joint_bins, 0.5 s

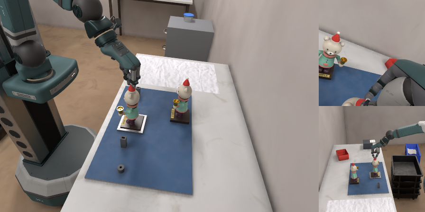R joints 17 1 109 31 11, 555 -132 199, 7 10 -99, 90 -44 2, 0, tips 15 38 124, 16 55 125, 7 45 63. Torso joints 468. Camera 733 -616 554, -12 74 -66, 97 23 7

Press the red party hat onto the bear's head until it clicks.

128 129 131 124 128 0 130 140 122 131 117 122 128 128 129 128
